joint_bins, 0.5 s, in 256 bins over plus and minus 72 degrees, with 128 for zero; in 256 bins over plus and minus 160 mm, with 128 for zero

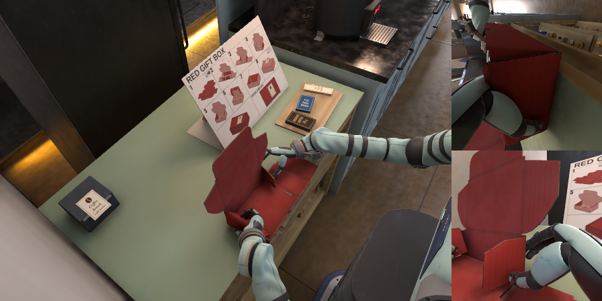R joints 22 27 -21 89 104 -36 -7, 523 -81 31, 6 86 -51, 91 16 37, 32, tips 13 16 104, 18 60 105, 4 61 105. L joints 16 21 -18 114 58 -68 -58, 487 102 25, 72 -1 -70, 1 100 -1, 31, tips 11 -20 104, 17 -67 105, 3 -61 105. Torso joints 221. Base. Camera 237 406 853, 42 -47 -78, -80 -60 -7

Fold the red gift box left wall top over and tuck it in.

123 154 119 156 94 134 193 126 128 126 128 128 130 128 128 130 128 128 128 128 128 128 128 128 104 128 130 128 128 126 128 128 127 128 128 128 128 128
